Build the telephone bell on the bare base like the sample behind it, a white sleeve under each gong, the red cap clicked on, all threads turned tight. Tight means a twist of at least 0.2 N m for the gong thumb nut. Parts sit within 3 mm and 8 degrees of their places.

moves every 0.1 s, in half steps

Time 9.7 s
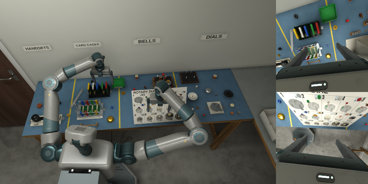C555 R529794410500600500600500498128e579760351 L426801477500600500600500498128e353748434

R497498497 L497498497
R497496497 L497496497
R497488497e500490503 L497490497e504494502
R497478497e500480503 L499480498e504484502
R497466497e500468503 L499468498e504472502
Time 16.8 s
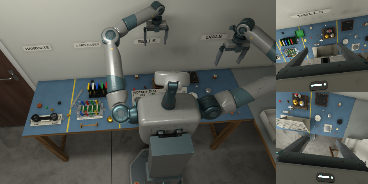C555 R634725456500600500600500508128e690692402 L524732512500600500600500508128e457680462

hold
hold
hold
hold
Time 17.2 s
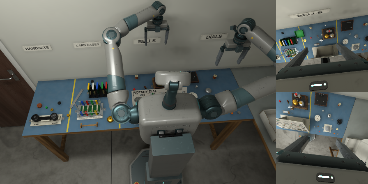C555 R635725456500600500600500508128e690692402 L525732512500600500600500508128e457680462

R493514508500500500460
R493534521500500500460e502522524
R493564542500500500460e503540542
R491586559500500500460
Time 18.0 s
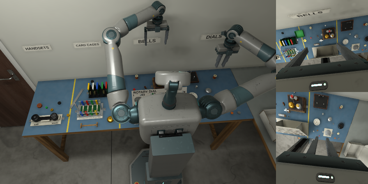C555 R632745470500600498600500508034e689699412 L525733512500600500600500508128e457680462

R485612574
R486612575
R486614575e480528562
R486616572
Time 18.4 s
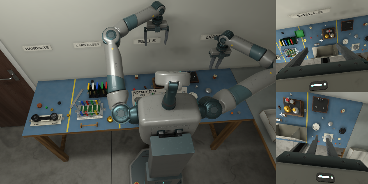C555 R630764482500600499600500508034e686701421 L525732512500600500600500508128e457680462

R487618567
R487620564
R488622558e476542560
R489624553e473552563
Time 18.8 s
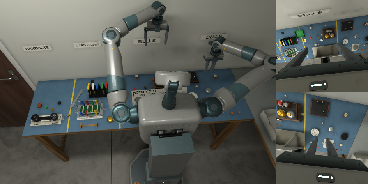C555 R628787495500600499600500508034e683707431 L525732512500600500600500508128e457680462

R489626547e474548557
R491630543
R492630537
R493632533
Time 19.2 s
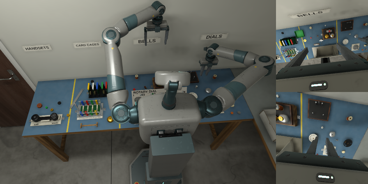C555 R627809503500600499600500508034e678715440 L525732512500600500600500508128e457680462

R493632526
R493632521e465552549
R496626514
R496616511
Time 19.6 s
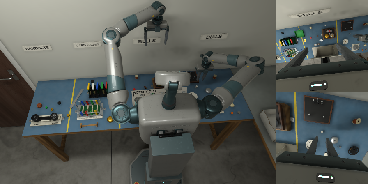C555 R626831507500600499600500508034e673724448 L525733512500600500600500508128e457680462

R497596505e477558526 Le505504503
R498578501e484560518
R499554498e490548510 Le505500506
R499536498
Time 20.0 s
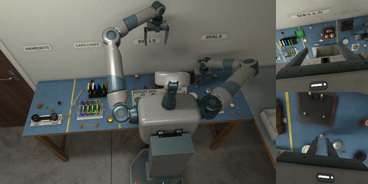C555 R626845508500600499600500508034e671733451 L525733512500600500600500508128e457680462

R496516498
R497508497
hold
hold
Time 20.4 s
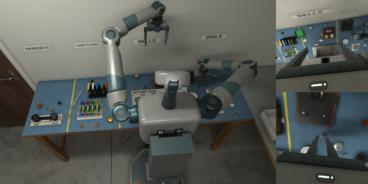C555 R626848508500600500600500508034e670735451 L525732512500600500600500508128e457680462

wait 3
R497496497
R496494495
hold
hold
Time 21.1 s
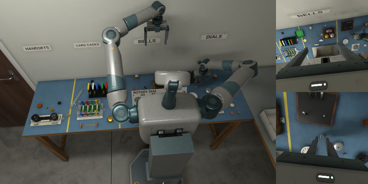C555 R626848508500600500600500508034e671734451 L525732512500600500600500508128e457680462

hold
R497516500
R494536502
R494554502
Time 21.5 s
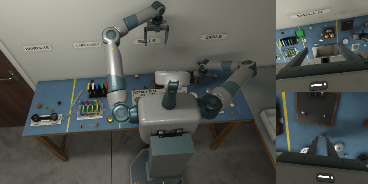C555 R626851508500600500600500508034e670736452 L525732512500600500600500508128e457680462

R496556501
R497540500
hold
hold
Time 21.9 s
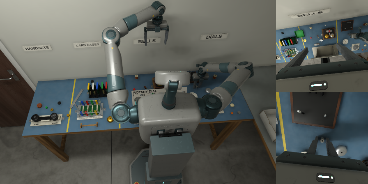C555 R625858509500600500600500508034e668740453 L525733512500600500600500508128e457680462

R499498496502500499466
hold
hold
R499498498
hold
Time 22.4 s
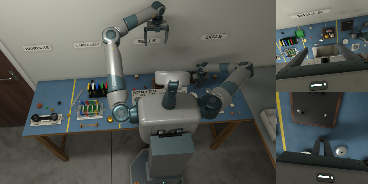C555 R626858508500600500600500508014e668740453 L525732512500600500600500508128e457680462

hold
R497478500
R493456503
R475432523
R454420542
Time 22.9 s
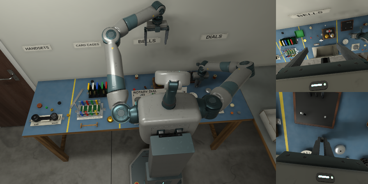C555 R625854509500600500600500508014e668738453 L525732512500600500600500508128e457680462

R435418563e449470548
R424422574e432472562
R420434577e425476563
R425448570
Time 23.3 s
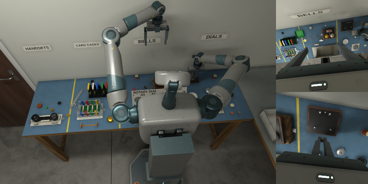C555 R613841521500600500600500508014e659733461 L525733512500600500600500508128e457680462

R441474555
R459502538
R475520520
R488522510
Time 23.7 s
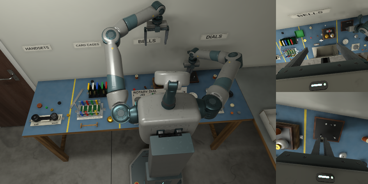C555 R606839529500600500600500508014e651733468 L525732512500600500600500508128e457680462

R496514501
hold
hold
hold
R493498498
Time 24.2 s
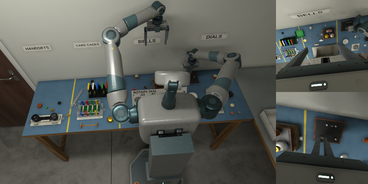C555 R605841530500600500600500508014e650734468 L525732512500600500600500508128e457680462

R490500500
R488504502
R492508499
R496512498
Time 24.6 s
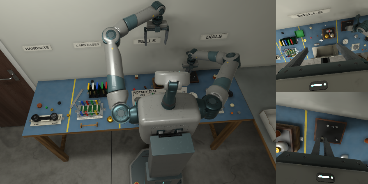C555 R604842530500600500600500508014e649735469 L525732512500600500600500508128e457680462

R499512496
R499510496
R497506497
R497506497
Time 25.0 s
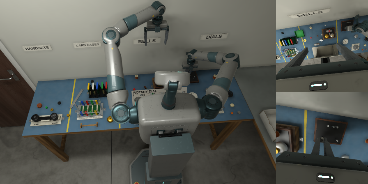C555 R604843530500600500600500508014e649736469 L525732512500600500600500508128e457680462

hold
hold
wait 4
R499510498
R499514498
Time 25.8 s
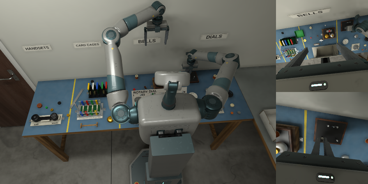C555 R604843530500600500600500508014e648736469 L525732512500600500600500508128e457680462

R499518498
R499522498
R499524498
R499528498
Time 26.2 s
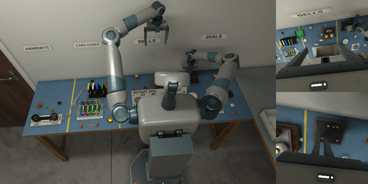C555 R604843530500600500600500508014e648736469 L525732511500600500600500508128e457680462

hold
hold
hold
R500520497
R500512497
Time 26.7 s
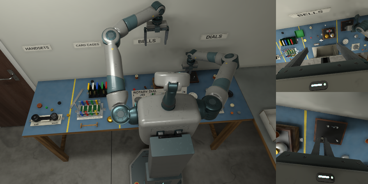C555 R604844530500600500600499508014e648737469 L525732511500600500600500508128e458680462

R500510497
hold
hold
hold
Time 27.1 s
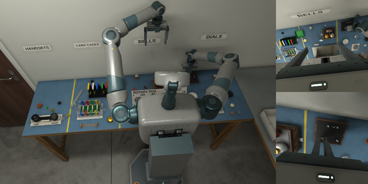C555 R604844530500600500600500508014e648737469 L525732512500600500600500508128e457680462

hold
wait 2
R500514497
R500518497
R500520497
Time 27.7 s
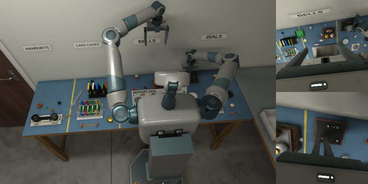C555 R604844530500600500600500508014e648737469 L525732512500600500600500508128e457680462

R502524496
R502528496
R502530496
hold
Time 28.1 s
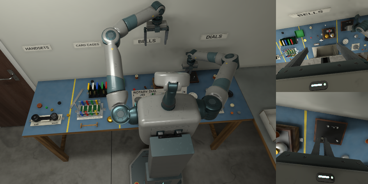C555 R604844530500600501600500508015e648737469 L525732511500600500600500508128e457680462

hold
R501522494
R501516494
R501514494
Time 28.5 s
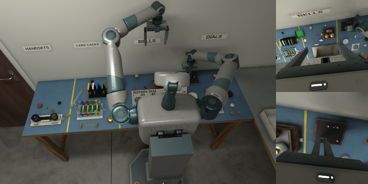C555 R604844530500600500600500508014e648737469 L525732512500600500600500508128e458680462

hold
hold
hold
hold
hold
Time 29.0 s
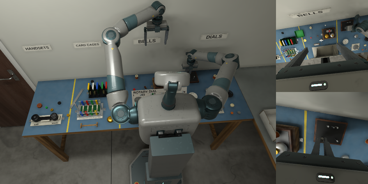C555 R604844531500600501600500508014e648737469 L525732512500600500600500508128e457680462

hold
R502514496503500500500
R502516496507500502500
hold
R502518496506500501500
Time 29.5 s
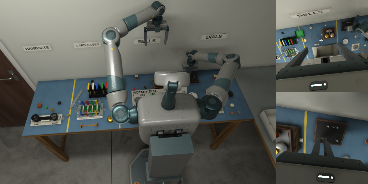C555 R604844531499600504600500508014e650736468 L525732511500600500600500508128e457680462

hold
hold
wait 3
R503520495
R503524495
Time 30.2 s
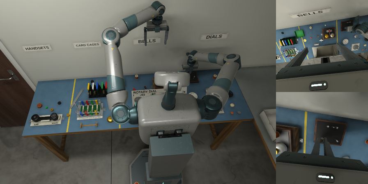C555 R604844531499600505600500508014e650736468 L525732512500600500600500508128e457680462

R503528495
R503530495
R503534495
R503536495
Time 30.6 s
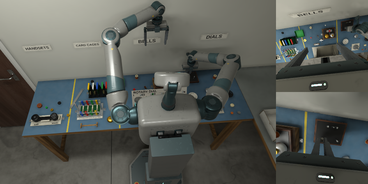C555 R604844531499600505600500508015e650737468 L525732511500600500600500508128e457680462

R503536495497500500500
R505536493
hold
hold
R505528493
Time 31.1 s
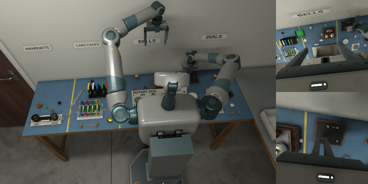C555 R604844531499600505600500507014e650737468 L525732511500600500600500508128e458680462

R505522493
R505518493
Re493502503
hold
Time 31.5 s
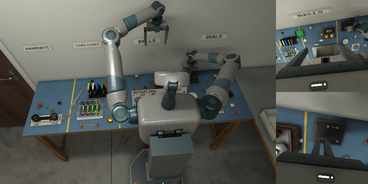C555 R604844531499600504600501508014e650737468 L525732512500600500600500508128e457680462

hold
hold
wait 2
R503520495502500499500
R503522495504500499500
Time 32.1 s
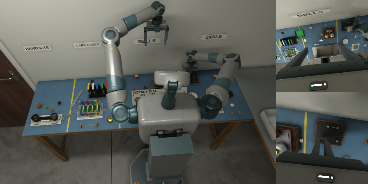C555 R604844531499600505600501508014e650736468 L525732512500600500600500508128e457679462

R503526495504500499500
R505528496
R505532496
R505534496
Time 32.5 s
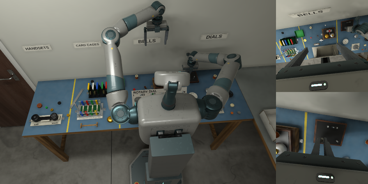C555 R604844531499600507600501507014e651736468 L525732511500600500600500508128e457679463

R505536496
hold
R506536495500500500500
hold
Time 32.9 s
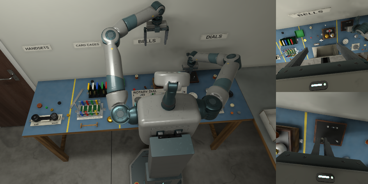C555 R604844531499600508600500507015e650736468 L525732511500600500600500508128e457680463

R505534493
hold
hold
R505526493
R505520493
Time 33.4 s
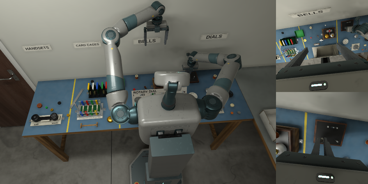C555 R604844531499600508600501507014e651736467 L525732511500600500600500508128e457680463

R505518493
hold
hold
hold
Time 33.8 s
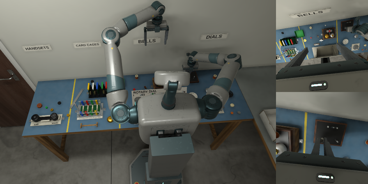C555 R604844531499600508600501507014e651735467 L525732512500600500600500508128e457679462

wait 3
R504518492
R502520490
R504524489
R504526489
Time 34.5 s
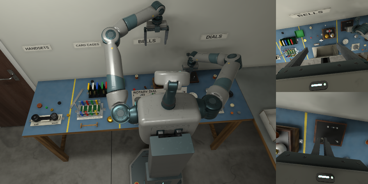C555 R604844531499600508600501507014e651735467 L525732512500600500600500508128e457679462

R504530489
R504532489
hold
R504534489
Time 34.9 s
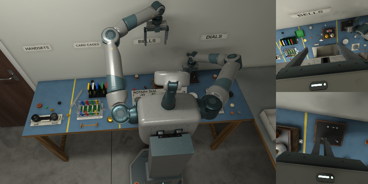C555 R604844531499600509600500507014e651736467 L525732511500600500600500508128e457679463

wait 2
R504526489
R504520489
R504518489
R504516489
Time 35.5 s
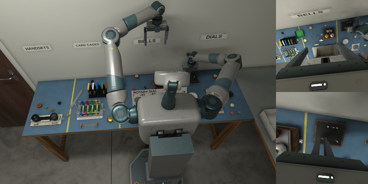C555 R604844531499600508600501507014e652736467 L525732512500600500600500508128e457680463

hold
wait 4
R504518489
R506520488
R506522488
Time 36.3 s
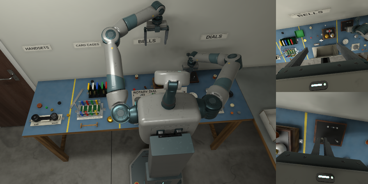C555 R604844531499600509600501507014e652735467 L525732512500600500600500508128e457679462

R506526488
R506530488
R506532488
hold
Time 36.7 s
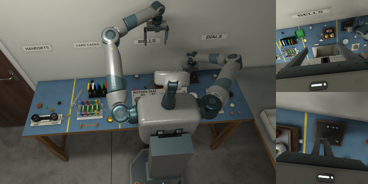C555 R604844531499600509600501507014e652736467 L525732511500600500600500508128e457679462

hold
R506526488
R506520488
R506518488
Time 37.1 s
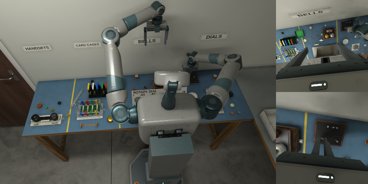C555 R604844531499600509600501507014e652736467 L525732512500600500600500508128e457679463

R506516488
hold
hold
hold
hold
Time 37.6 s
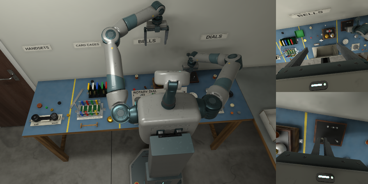C555 R604844531498600509600501507014e652735467 L525732512500600500600500508128e457679462

hold
R505512491
R506510488
R506510488499500498500
R503510488
hold
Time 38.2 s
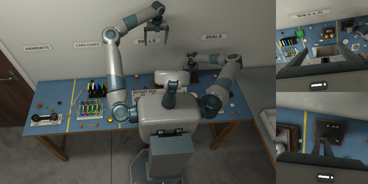C555 R604846530499600508600501508014e653736466 L525733512500600500600500508128e457679462

R501498492
hold
hold
hold
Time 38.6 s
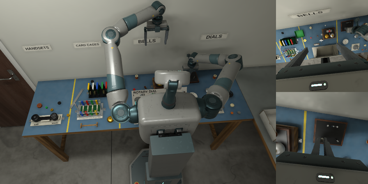C555 R604846529499600509600501507014e653736466 L525732512500600500600500508128e457679462

hold
R501488494
R499478496
R499472496
R497474497
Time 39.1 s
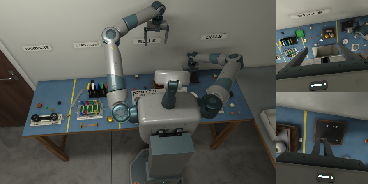C555 R605843529499600508600500507014e653735466 L525732512500600500600500508128e457679462

hold
hold
hold
hold
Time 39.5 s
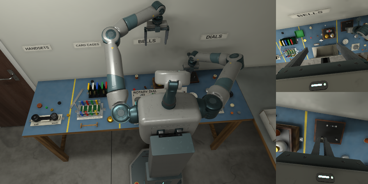C555 R605842529499600508600500507014e654734466 L525732512500600500600500508128e457679462

hold
hold
R497502497
R497508497
R497510497
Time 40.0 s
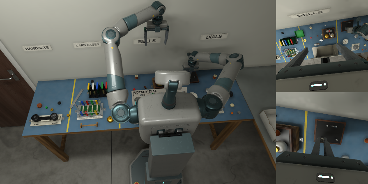C555 R604842529499600508600500507014e653734466 L525732512500600500600500508128e457679462

hold
hold
hold
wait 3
R499500498
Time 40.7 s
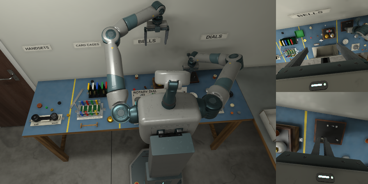C555 R604843529499600508600500508014e653735466 L525732512500600500600500508128e457679462

R500502497
R497504497
R497504497
R497506497
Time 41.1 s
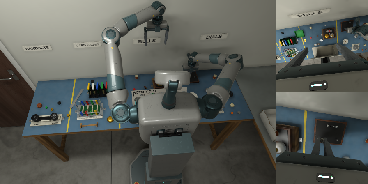C555 R604844529499600508600500507014e653735466 L525732512500600500600500508128e457679462

R497506497
hold
hold
hold
